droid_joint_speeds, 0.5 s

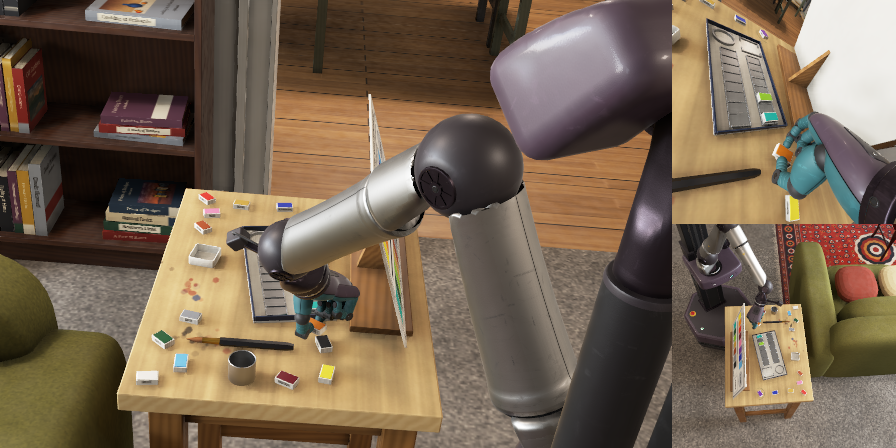R joints -31 28 -16 106 -41 47 107, 523 39 26, -1 0 -100, 48 -88 0, 6, tips 18 31 107, 18 61 108, 7 45 63, -10 41 57, -21 41 51. Torso joints 546. Base. Camera -326 554 818, 72 -45 -52, -48 -87 9

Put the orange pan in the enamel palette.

[0.48, 0.12, 0.32, -0.23, -0.09, -0.56, -0.95, 1.00, 0.000, 0.000, 0.000, 0.000, 0.000, 0.000, 0.000, 0.000, 0.000, 0.000, 0.000, 0.000, 0.000, 0.000, 0.000, 0.000, 0.000, 0.000, 0.000]
